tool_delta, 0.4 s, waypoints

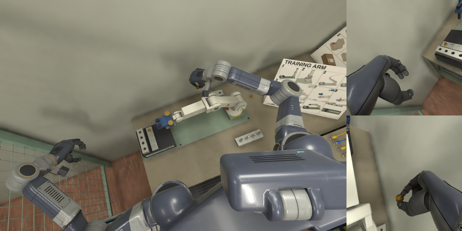R 34 796 516, 9 98 16, -89 0 45, 3, tips 16 34 124, 16 59 125, 6 45 62, -10 42 56, -22 42 51. L -510 705 147, 0 100 0, -10 0 -100, 34, tips 15 -22 124, 24 -71 125, 6 -71 125, -10 -40 66, -21 -39 60. Base. Camera 1065, -12 91 40, 99 13 0

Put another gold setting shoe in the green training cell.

R604589459502498512497t501511496i501490497m500500500r500500500l500500500 L500500500500500500501t500500500m500500500r500500500l500500500 B500500500
